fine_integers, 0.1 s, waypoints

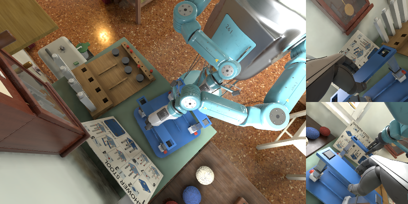R 447 137 995, 1 -3 -100, 100 -5 1, 35, tips 15 22 124, 21 73 125, 5 73 125. L 644 123 1006, 3 1 -100, -100 5 -3, 35, tips 16 -21 124, 19 -70 125, 5 -70 125. Base. Camera 781 220 1732, -23 -23 -95, -83 55 7
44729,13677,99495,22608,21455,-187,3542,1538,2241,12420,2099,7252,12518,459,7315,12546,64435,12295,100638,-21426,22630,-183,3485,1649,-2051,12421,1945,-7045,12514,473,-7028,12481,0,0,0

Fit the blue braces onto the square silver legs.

44917,13646,99165,22671,21520,-97,2121,1662,4217,11929,2016,5917,12230,413,6601,12300,64326,12346,99337,-21550,22622,37,2008,1701,-4245,11924,1942,-5564,12142,489,-6332,12295,-1,4,-2
